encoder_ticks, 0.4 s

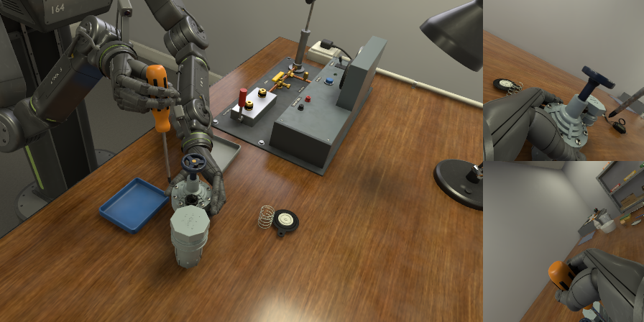R joints 17 12 -17 131 -38 -73 119, 555 -221 278, 97 20 -10, 21 -98 6, 6, tips 8 29 103, 20 47 103, 5 48 104, -8 38 49, -18 35 43. L joints 49 -3 -70 58 -1 -12 126, 601 -222 69, 8 -95 -31, -100 -9 0, 78, tips 12 6 104, 18 -90 104, 3 -81 106, -11 -79 103, -22 -78 90. Torso joints 638. Camera 840 -581 566, -29 69 -67, 87 49 12
2238,2187,1853,3533,1615,1214,3397,6,8,29,103,20,47,103,5,48,104,-8,38,49,-18,35,43,2609,2011,1256,2704,2034,1909,3483,78,12,6,104,18,-90,104,3,-81,106,-11,-79,103,-22,-78,90,638

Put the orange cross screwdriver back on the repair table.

2217,2300,1890,3593,1814,1258,3233,0,12,48,96,19,42,101,5,41,101,-8,37,48,-18,35,43,2608,2023,1253,2721,2039,1902,3483,81,12,23,97,17,-104,94,3,-97,102,-10,-97,99,-23,-94,81,638
